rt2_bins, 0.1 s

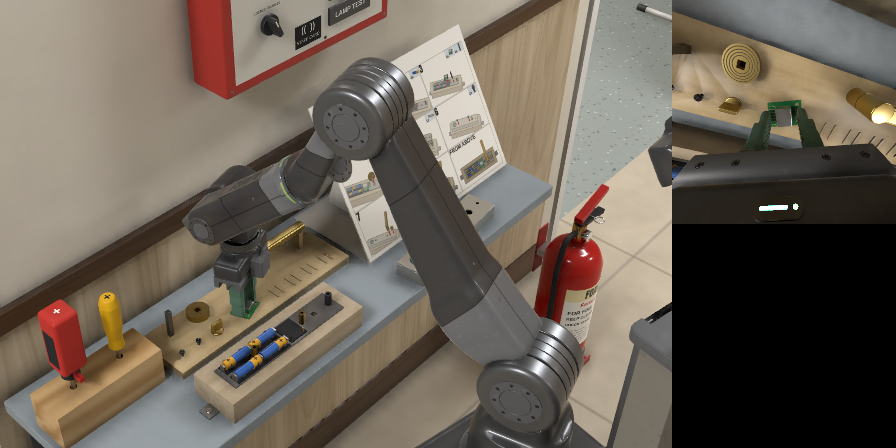R 549 155 33, 0 0 -100, 54 -84 0, 34. Base. Camera -528 786 1204, 62 -47 -63, -60 -80 1

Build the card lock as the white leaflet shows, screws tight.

0 128 128 128 128 128 128 255 128 128 128
